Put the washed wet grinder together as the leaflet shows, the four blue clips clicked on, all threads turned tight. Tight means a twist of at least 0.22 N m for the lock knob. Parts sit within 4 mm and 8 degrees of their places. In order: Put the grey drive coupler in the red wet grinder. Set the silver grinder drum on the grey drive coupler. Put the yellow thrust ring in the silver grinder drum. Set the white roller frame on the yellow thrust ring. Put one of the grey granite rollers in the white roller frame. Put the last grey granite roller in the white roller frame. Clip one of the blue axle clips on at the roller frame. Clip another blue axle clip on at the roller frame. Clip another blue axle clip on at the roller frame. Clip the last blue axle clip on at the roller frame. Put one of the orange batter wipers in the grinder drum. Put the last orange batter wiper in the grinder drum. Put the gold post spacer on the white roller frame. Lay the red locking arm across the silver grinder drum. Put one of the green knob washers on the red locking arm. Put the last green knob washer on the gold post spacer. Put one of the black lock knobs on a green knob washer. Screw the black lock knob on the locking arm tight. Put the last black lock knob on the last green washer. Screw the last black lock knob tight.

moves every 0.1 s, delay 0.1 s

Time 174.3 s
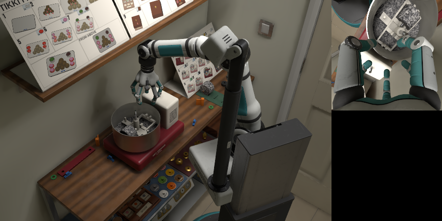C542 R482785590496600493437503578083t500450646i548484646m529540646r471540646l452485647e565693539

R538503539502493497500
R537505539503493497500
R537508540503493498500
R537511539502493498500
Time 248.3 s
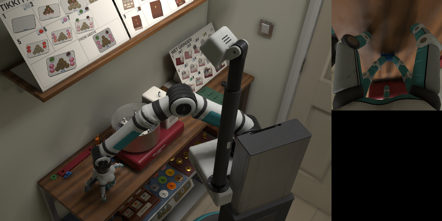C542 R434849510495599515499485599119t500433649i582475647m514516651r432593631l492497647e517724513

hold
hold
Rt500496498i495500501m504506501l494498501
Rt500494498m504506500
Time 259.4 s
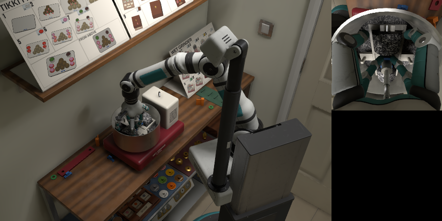C542 R463812570500600500495500600119t500428647i568477647m510511650r432593631l487493649e547700539

hold
hold
Rm503505501l493498501
Rm504506501
hold
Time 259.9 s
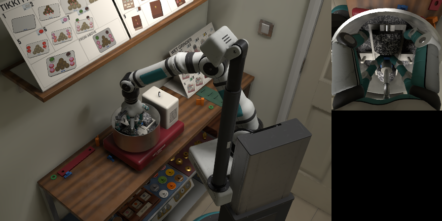C542 R463812570500600500495500600119t500428647i568477647m511512650r432593631l486493650e547700539

Rm504506500l493498500
Rm503505500l493499500
hold
Rm501502499l498501499
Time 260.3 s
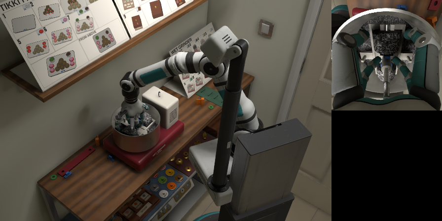C542 R463811570500600500495500600125t500428647i568477647m515519650r432593631l478491650e548699539

Rm500502499l500501498
Rm500501498
Rm499500498l501501498
Rm499498498
hold
Rm499499499
hold
R502499499
hold
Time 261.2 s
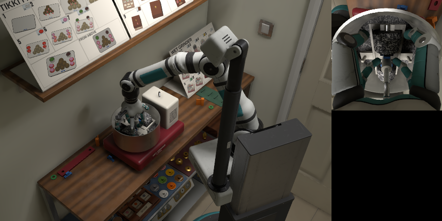C542 R463812570500600500495500600125t500428647i568477647m514519647r432593631l477493647e548699539

hold
R501499499
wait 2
R502488500
R502477500
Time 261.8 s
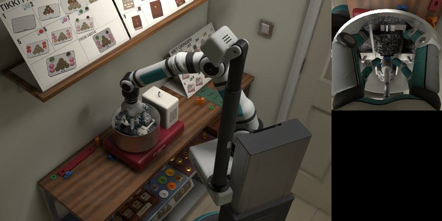C542 R463811570500600500495500600125t500428647i568477647m514519647r432593631l477493647e548699539

R501469499
R501468499
R501471499
R501478500
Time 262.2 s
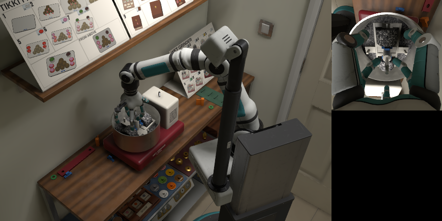C542 R463798570500600500495500600125t500428647i568477647m514519647r432593631l477493647e552697537

R501488500
R502496500
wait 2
Rt500498500i502500500m503504500r504495506l496499500
Rr507491509
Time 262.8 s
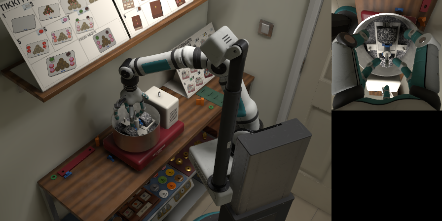C542 R464794570500600500495500600125t500428647i568477647m514519647r432593631l477493647e554696536

Rm502503500r508488510
Rr509488509
Rr509487508
Rr509487507
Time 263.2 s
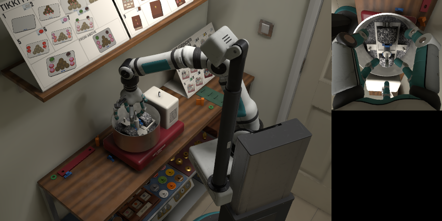C542 R464794570500600500495500600119t500427647i569477647m517523647r440582641l473492647e554696536

Rr509487506
Rr510487505
Rr510487505
Rr510486504
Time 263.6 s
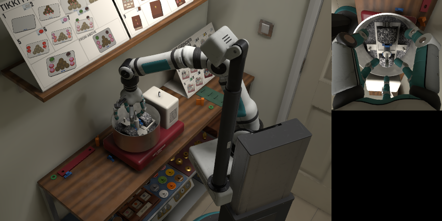C542 R464794570500600500495500600108t500427647i569477647m517523647r450569648l473492647e554696536

Rr510486503
Rr510486502
R501499498r510486501
R502499489r510486500
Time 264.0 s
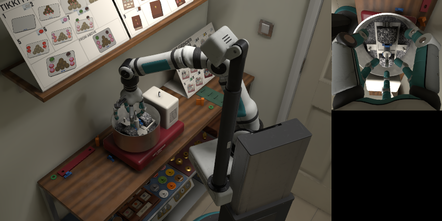C542 R464794570500600500495500600095t500427647i569477647m517523647r462552653l473492647e554696536

R503500478501501499500r510486499
R502500466503502498500r510486498
R499501459504502498500r510487497
R493502457504502498500r509487496
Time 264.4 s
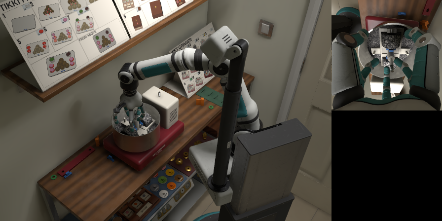C542 R464794563501600501496499600081t500427647i570477647m517523647r474535653l473492647e555695533

R487503459503502497500r509487495
R481505462503502497500r509487495
R476507465503502498500r509488494
R473509468503502498500r509488493
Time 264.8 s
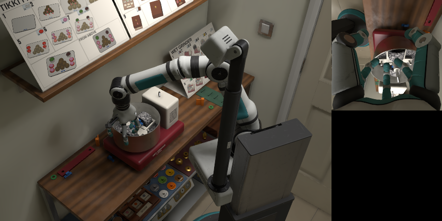C542 R458796543506600508499492600066t500427647i570477647m517523647r487517647l473492647e550697528

R472512472503502498500r508489492
R471517476503502498500r508489492
R470521480503502498500r508490491
R471526485502501499500r507490490
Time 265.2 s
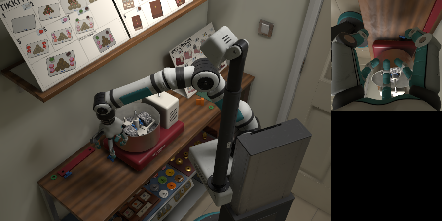C542 R445802530510599513502487599055t500427647i570477647m517523647r497504639l473492647e535705523

R473530490502501499500r507491490
R475533495502501499500r506491489
R476535499502501499500r506492489
R478536504r506492488
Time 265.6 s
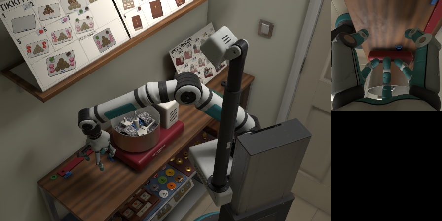C542 R434813526513598516503484599057t500427647i570477647m517523647r505493628l473492647e521719521

R481536507501501500500r505493488
R483535512501501500500r503495490
R485533517502501500500r502497492
R494525522502501499500r501499494
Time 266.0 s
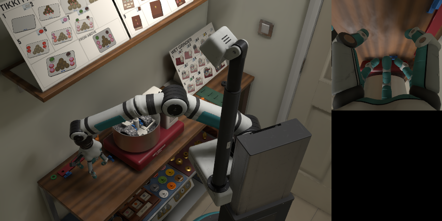C542 R423831528515597518505481598066t500427647i570477647m517523647r512483613l473492647e510734521

R505516525r501499494
R513506524501500500500r500500495
R517501521r500500495
R517498520r500500495
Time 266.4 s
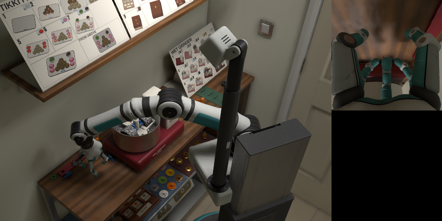C542 R423840538517597519506479598067t500427647i570477647m517523647r513482606l473492647e507738525

R517499520r500500495
R516499518r500500495
R514499515r500501495
R511498511r499501495
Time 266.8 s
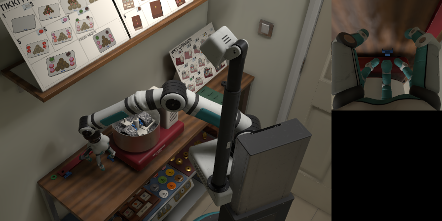C542 R430840548517597520505479598067t500427647i570477647m517523647r513482599l473492647e511732529

R508498508r499501496
hold
Rr500500499
hold
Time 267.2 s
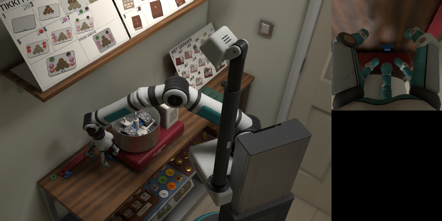C542 R434840551517597520506479598066t500427647i570477647m517523647r512483593l473492647e513730531

hold
hold
R502499500
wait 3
R501507500
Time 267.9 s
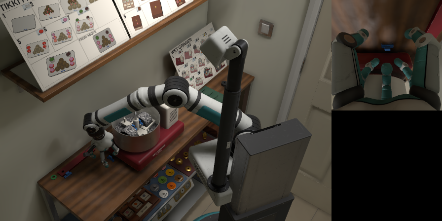C542 R434840551517597520505479598066t500427647i570477647m517523647r512483593l473492647e513730531

R501514500500499500500
R501518500
R500516500500499501500
R501513500
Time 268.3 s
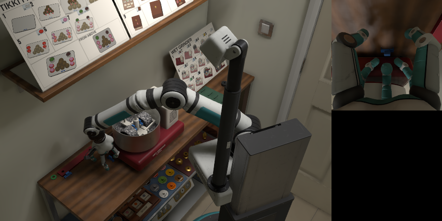C542 R433846552517597520504479598066t500427647i570477647m517523647r512483593l473492647e511732531

R502509500
hold
R501500499
hold
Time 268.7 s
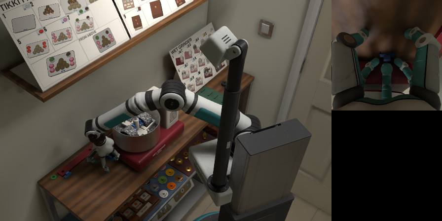C542 R433850552516597520504479598066t500427647i570478647m517523647r512483593l473492647e510734531

hold
Ri501499499
hold
hold
Rm496494501l507502501
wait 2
Rm496494500l507502500
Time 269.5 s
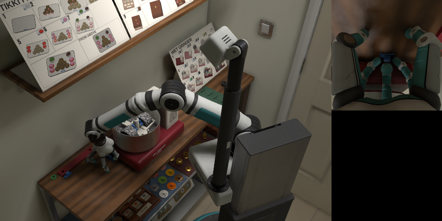C542 R433850552516597520504479598063t500427647i570477646m514520648r512483593l477493648e510734531

Rm496494500l507502500
Rm496495500l507502499
Rm495493498l509503498
Rm494492497l510503497
